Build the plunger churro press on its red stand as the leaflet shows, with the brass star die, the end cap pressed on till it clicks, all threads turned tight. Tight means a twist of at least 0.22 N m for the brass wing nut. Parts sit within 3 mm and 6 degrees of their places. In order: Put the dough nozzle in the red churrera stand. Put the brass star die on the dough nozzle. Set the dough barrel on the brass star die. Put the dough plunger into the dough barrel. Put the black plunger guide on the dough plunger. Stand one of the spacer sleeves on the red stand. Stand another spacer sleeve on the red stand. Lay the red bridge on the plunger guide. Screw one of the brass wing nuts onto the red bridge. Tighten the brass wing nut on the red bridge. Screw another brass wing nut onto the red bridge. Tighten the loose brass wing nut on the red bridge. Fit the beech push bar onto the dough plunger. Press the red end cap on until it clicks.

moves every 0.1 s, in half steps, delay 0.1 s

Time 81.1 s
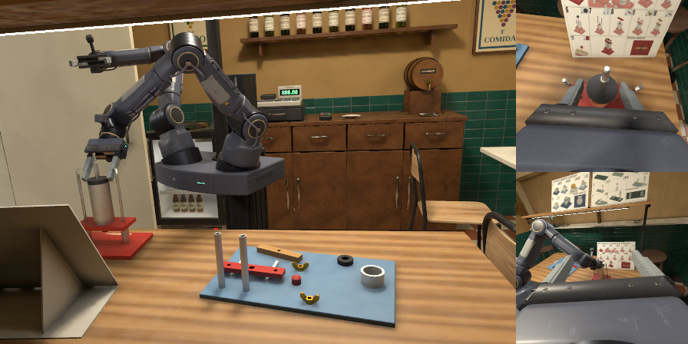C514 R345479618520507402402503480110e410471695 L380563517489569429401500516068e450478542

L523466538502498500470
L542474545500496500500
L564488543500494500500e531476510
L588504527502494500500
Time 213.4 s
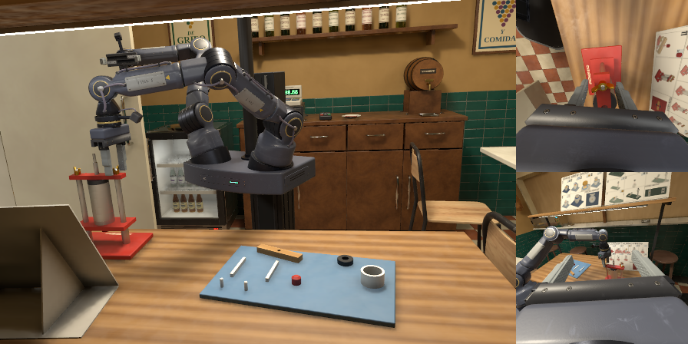C514 R375479614520507402402503480110e439471691 L395560516500600500487500401050e472492531

L502498502500398500500
L504496502500408500500
L504484500500440500500
L504470500500478502500
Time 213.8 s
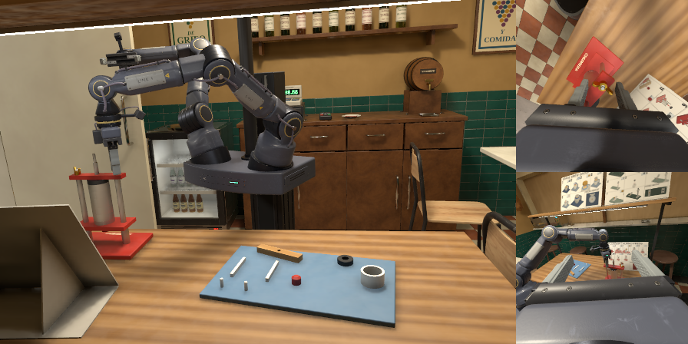C514 R375479614520507402402503480110e439471691 L395558516500600500548500412050e471489534

L510454497498494502500
L521442492496492500494
L543446483494482502500
L562460473492474505500e562456495
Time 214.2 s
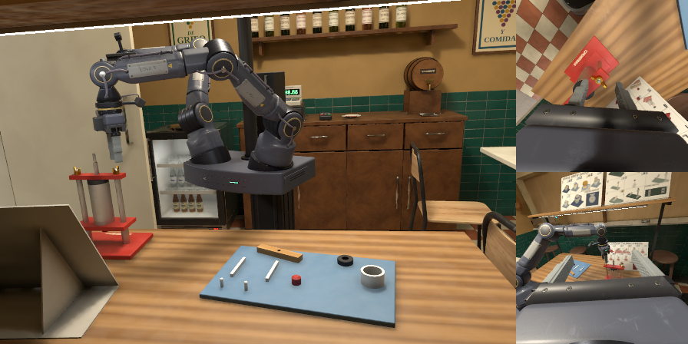C514 R375479614520507402402503480110e440471691 L399548514499600497555498417050e476483535

L574476468490468507500e576454494
L576488468491466509500
L576496470491464513500
L576504470493464515500
